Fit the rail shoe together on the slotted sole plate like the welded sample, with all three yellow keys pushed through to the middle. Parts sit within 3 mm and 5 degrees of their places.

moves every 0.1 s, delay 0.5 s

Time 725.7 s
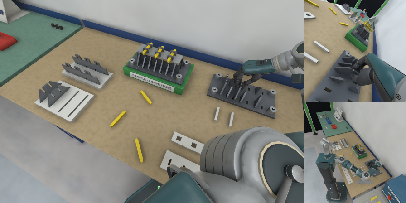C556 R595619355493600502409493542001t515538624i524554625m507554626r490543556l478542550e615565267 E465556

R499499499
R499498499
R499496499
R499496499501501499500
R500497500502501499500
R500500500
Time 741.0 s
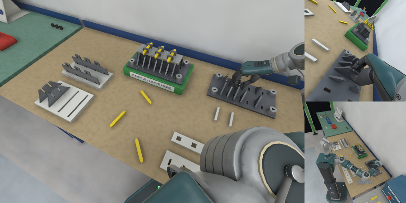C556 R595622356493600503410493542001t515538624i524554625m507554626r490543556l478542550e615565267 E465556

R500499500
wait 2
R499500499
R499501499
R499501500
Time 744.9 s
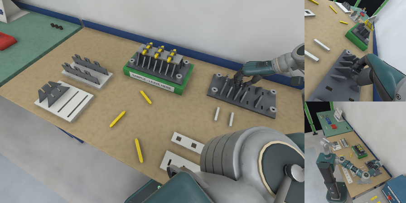C556 R596621355493600503410493542001t515538624i524554625m507554625r490543556l478542550e615565265 E465556

hold
hold
R499499499t502512496i498494497m499493496
Rt501504499i499498499m500498499
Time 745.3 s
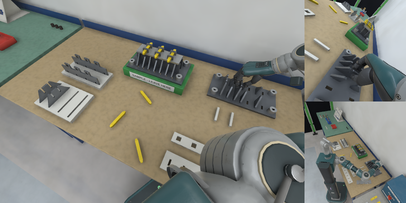C556 R595621355493600503410493542001t515538624i524554625m507554625r490543556l478542550e615565265 E465556

Rt500499500i500501500m500501500
Rt500499500i501502500m500501500
Rt500499500i500502500m500502500
Rt500498500i500503500m500503500
Rt500494499i500506500m500507499r500499502l500499501
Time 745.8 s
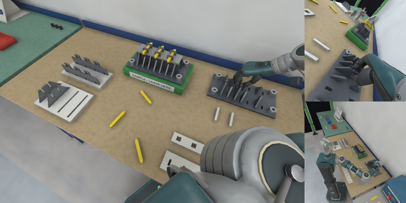C556 R595621355493600503410493542001t515538624i524554625m507554625r490543556l478542550e615565265 E465556

Rt501496500m500506500r500498503l500499503
Rr501497505l501498506
Rr500499506l501499504
R499498500r500500504
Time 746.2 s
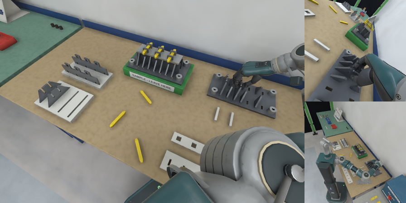C556 R595621355493600503410493542006t514536625i524557625m507557626r490543556l478542550e615565266 E465556

R498493499r500501503l500500502
R498487498r500500502
R497479498r500500502
R494475499l500500502
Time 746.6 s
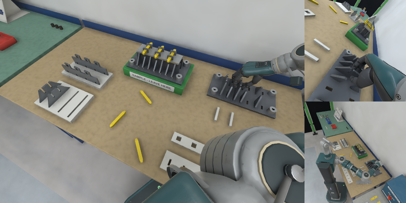C556 R595621355493600503410493542016t515531625i524562625m507563626r490540561l478540555e615565266 E465556

R480475499r500499501
R465480499r500499501
R452485499l501500501
R445490499
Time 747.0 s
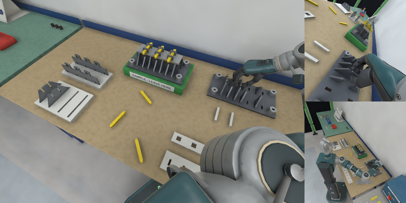C556 R595618354494600503410493542016t515532625i524562625m507563626r490541564l478540557e615564265 E465556

R442492498l501499501
R441493498501500501500
R441493498e499497514
R441492498e498498519
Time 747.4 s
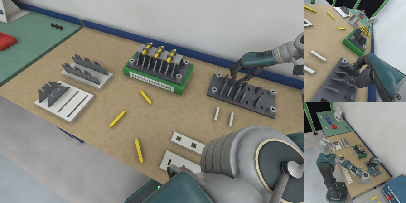C556 R584608354494600503410493543016t515532625i524562625m507563626r490540566l478540559e616561264 E465556

R441492498500500501500
R441492498
R441493498
R441494497
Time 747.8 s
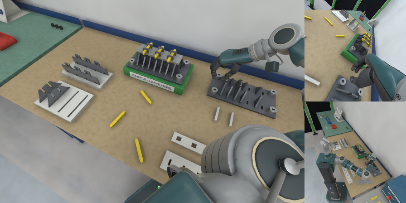C556 R561605353494600503410493543016t515532625i524562625m507563626r490540566l479539560e616558268 E465556

R441495497500500501500
R441495497
R441496497
R440496496500500501500
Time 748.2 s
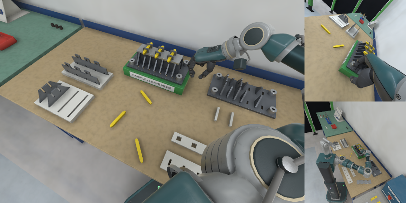C556 R538602352494600503410493543016t515532625i524562625m507563626r490540566l479539560e614555279 E465556

R440497496
R441498496
R442499496500500501500
R442500496t500499500
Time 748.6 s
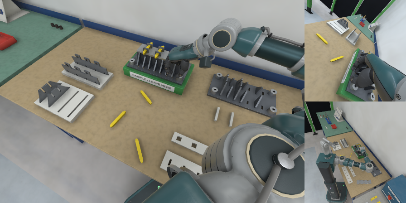C556 R515600351494600503410493543016t515532625i524562625m507563626r490540566l479539560e608553296 E465556

R442501496
R441501495500500501500
R442502495
R442503495i499501501
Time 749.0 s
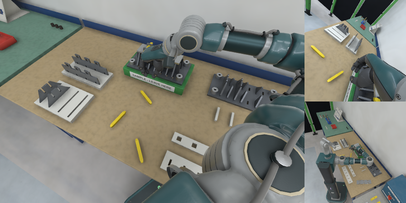C556 R492599350494600503410493543016t515532625i524562625m507563626r490540566l479539560e595552315 E465556

R443504495
R442504496i500501500
R443505496
R443506496500500501500t500499500m500501500e445486515
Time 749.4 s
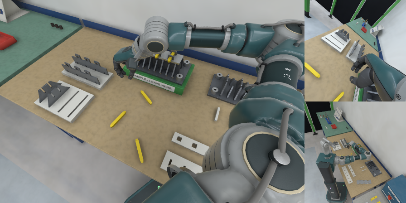C556 R468600349493600503410493543017t515531625i524562625m507563626r490540566l479539560e576553331 E465556

R444507495e445485510
R443505496e444492506
R443507495e444504503
R443506497
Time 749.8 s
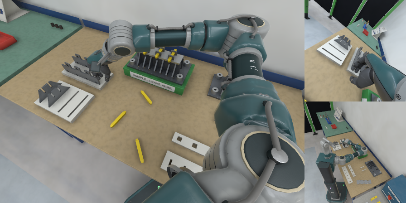C556 R445602347494600503410493543017t515531625i524563625m507563626r490540566l479539560e553555340 E465556

R445506496
R448506496i500501500
R455507497
R464508498501501501500
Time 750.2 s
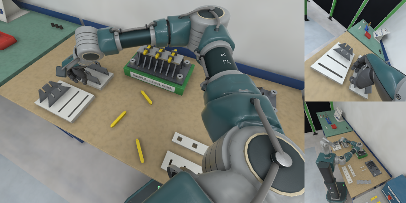C556 R422604346493600503410493543019t515530625i524563625m507564626r490540566l479539560e530552343 E465556

R477510498
R488509498
R496506499
hold
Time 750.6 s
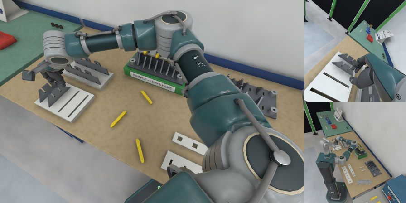C556 R402607345493600503410493543019t515530625i524564625m507564626r490540566l479539560e510554340 E465556

hold
hold
hold
hold
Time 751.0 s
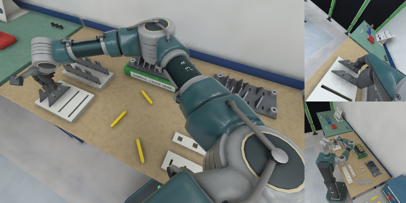C556 R395611345493600504411492544019t515530625i524564625m507564626r490540566l479539560e503557338 E465556

hold
R501499498
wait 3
R499505498e497500499
R499510498t500501500i500499500m500499500
R499516498499499500500
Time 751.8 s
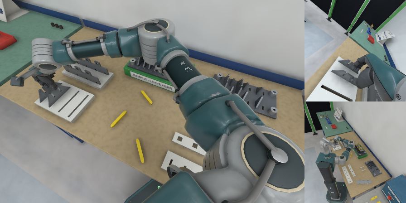C556 R395611345492600504411491544019t515530625i524564625m507564626r490540566l479539560e504557338 E465556

R500519499i500498500
R500518499500500500500t500501500
R500513498
hold
R500502498
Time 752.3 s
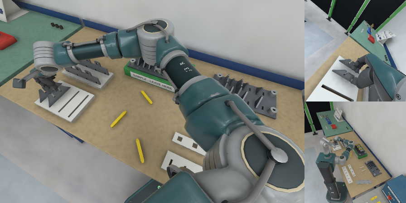C556 R395614345492600504410492544018t515530625i524564625m507563626r490540566l479539560e503558338 E465556

hold
Rt500505500i500495500m500494500
hold
Rt500505500i500495500m500494500
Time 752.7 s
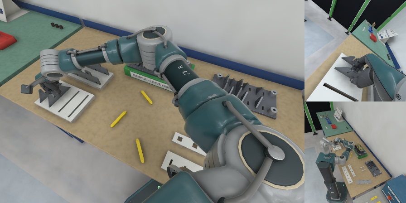C556 R395620345493600504410492544016t515531625i524562625m507563626r490540566l479539560e503561337 E465556

Rt500505500i500495500m500494500
Rt500505500i500495500m500494500
Rt500501500i500494500m499498499
Rt500505498i499498499m499497498
Rt501513495i498496497m499494496r500501498l500500498
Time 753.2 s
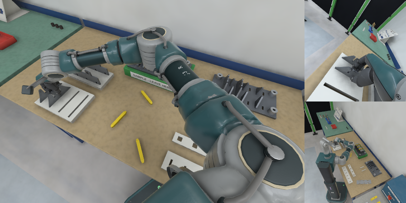C556 R395620345492600504410492544008t515535625i524558625m507558626r490540566l479539560e503562337 E465556

Rt502521492i498494496m499491496r500500497
R500499499t502521492i498492496m499491495l501500497
Rt502519493r500500497
Rm500490495r500500497l501501497
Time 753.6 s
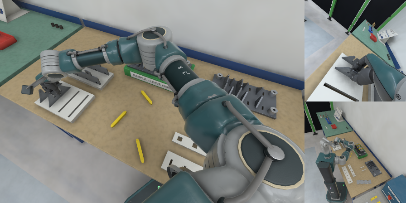C556 R395620345492600504410492544003t515536625i525554626m506554626r490540566l479539560e503562337 E465556

Rr500500497
Rr500500497l500500498
Rr500500497l500500498
hold
Rr500501498l500501498
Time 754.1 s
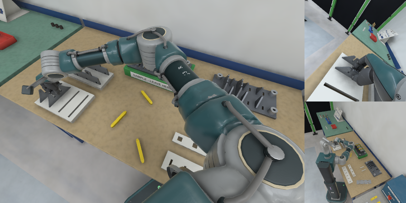C556 R395620345493600504410492544001t515538624i524554625m506554625r490540563l479539557e503562337 E465556

hold
R499498498
Rr499501499l500501499
hold
hold
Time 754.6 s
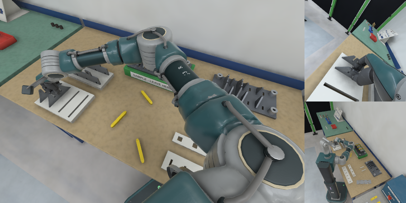C556 R395620345493600504410492544001t515538624i524554625m507554625r491540558l479540553e503562337 E465556

R500493499i498492497r500501499l500501499
R500488499
R500483499
R500482498
R499482499
R498486500e499490500
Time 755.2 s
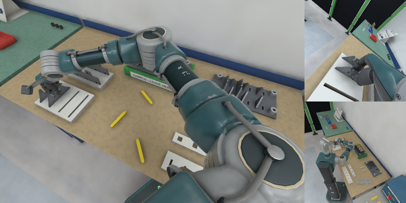C556 R395620345493600504410492544001t515538624i524554625m507554625r490542557l478542551e503561337 E465556

R498491500
hold
hold
hold
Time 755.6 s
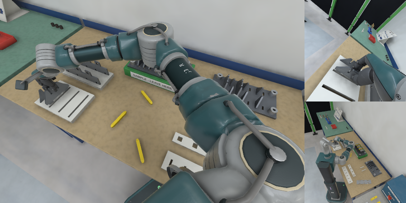C556 R395613345492600504410492544001t515538624i524555625m507554625r490542556l478542551e503559337 E465556

hold
hold
hold
R500500498
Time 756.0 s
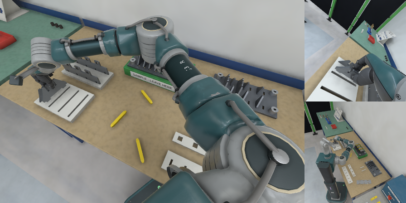C556 R394610345493600504410492544001t515538624i524555625m507554625r490542556l478542551e503556337 E465556

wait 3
R501492499
R504484499e504491501
R513477499t501519492r500501500e515485505
R525475499
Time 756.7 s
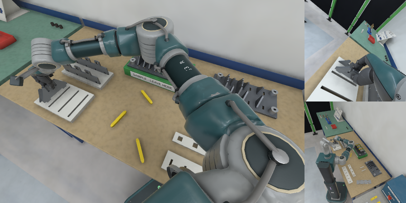C556 R394611345492600504410492544001t515538624i524555625m507554625r490542556l478542551e503556337 E465556

R540479500
R549479500
R556485500500499500500
R557487499e557493505
R558489499e558493501
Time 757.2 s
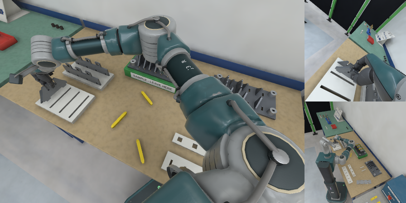C556 R398606345492600504410491544001t515539624i524555625m507554625r490543556l478542551e508552339 E465556

R558489499e558494497
R559491500e558497492
R559489500500499499500e558495488
R559490500
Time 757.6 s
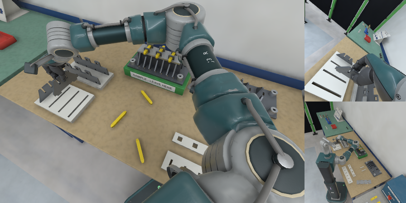C556 R418599346492600504410491543001t515539624i524555625m507554625r490543556l478542551e529549343 E465556

R558488500
R559492500500500499500
R559491500
R560492500
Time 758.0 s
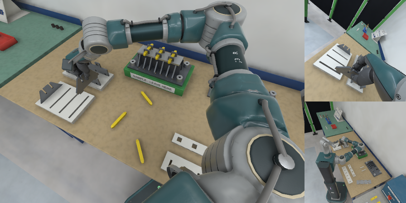C556 R441595346492600504410491543001t515539624i524555625m507554625r490543556l478542551e553547340 E465556

R560492500500499499500
R560493500
R559494500500500498500
R560496500t500518493
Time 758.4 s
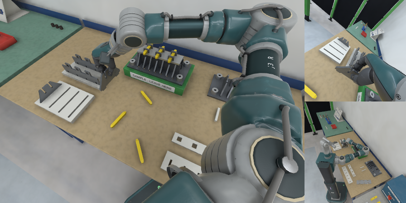C556 R462593346492600503410491542001t515539624i524555625m507554625r490543556l478542551e570548334 E465556

R560496500
R560497500500500499500
R560497500e526510449
R560498500500499499500e522513450
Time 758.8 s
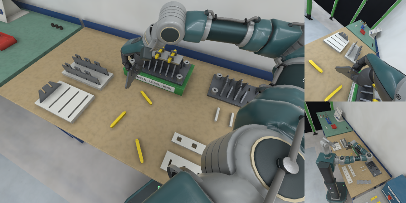C556 R488590347492600503410491542001t515539624i524555625m507554625r490543556l478542551e596551314 E465556

R560499500e517513453
R559500499500500499500e513511456
R559500499e509511461
R559500499500500499500e506509466
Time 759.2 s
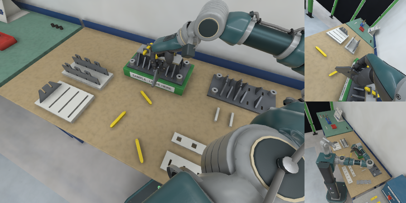C556 R512589347493600503409492542001t515539624i524555625m507554625r490543556l478542551e609554294 E465556

R559502500e504510470
R559503499500500498500e502508476
R559503500e501508480
R559503499
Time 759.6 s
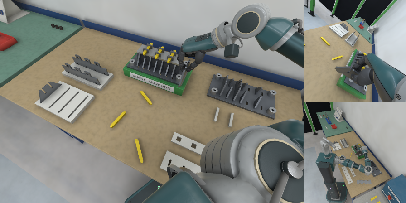C556 R536590348493600503409492541001t515539624i524555625m507554625r490543556l478542551e614559276 E465556

R558502499500499499500
R558502499
R558504500
R557509500499500499500
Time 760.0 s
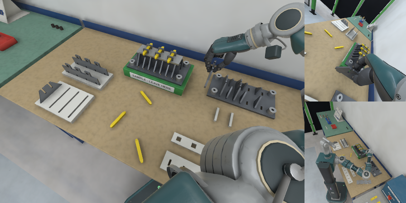C556 R560591348493600503409493541001t515539624i524555625m507554625r490543556l478542551e616563265 E465556

R554515500
R545527500
R534537499e498511506
R520541499
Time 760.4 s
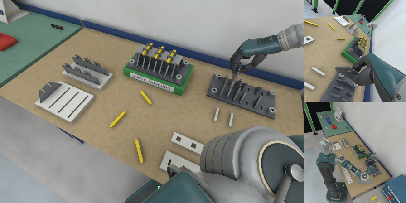C556 R584593348493600504409492540001t515539624i524555625m507554625r490543556l478542551e616564261 E465556

R509537499500500498500
R501528500
R499519500
R498509500
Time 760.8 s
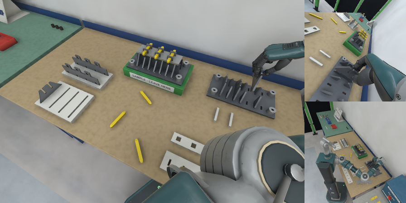C556 R604602349493600503409492540001t515539624i524555625m507554625r490543556l478542551e615566262 E465556

hold
hold
hold
hold
